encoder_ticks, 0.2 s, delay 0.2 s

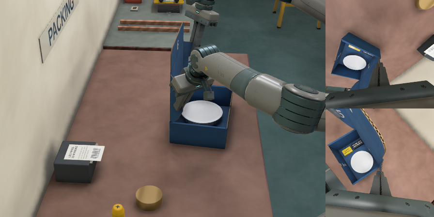R joints 111 32 -98 72 -72 84 -8, 750 -199 207, 17 19 -97, 74 -67 0, 2. L joints 115 35 -110 88 109 -56 2, 746 129 175, 34 -37 -87, 73 68 0, 2. Torso joints 530. Base. Camera 532 1480 1041, 16 -83 -54, -98 -19 0
3313,2412,936,2869,1228,3000,1962,2,3359,2442,799,3050,3291,1410,2076,2,530,0,0,2048

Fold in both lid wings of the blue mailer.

3346,2406,899,2940,1193,2978,2267,0,3435,2391,711,3133,3178,1442,2461,0,530,0,0,2048
